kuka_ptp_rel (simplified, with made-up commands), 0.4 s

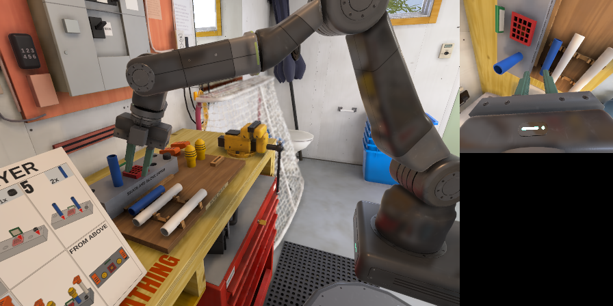R joints -28 46 55 2 62 93, 657 269 126, 28 16 -95, -86 -39 -32, 27. Torso joints 352. Base. Camera 244 637 376, 39 -83 -39, -91 -41 -3

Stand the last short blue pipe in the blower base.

PTP_REL {A1 4.85, A2 0.67, A3 -0.61, A4 14.86, A5 2.30, A6 0.40}
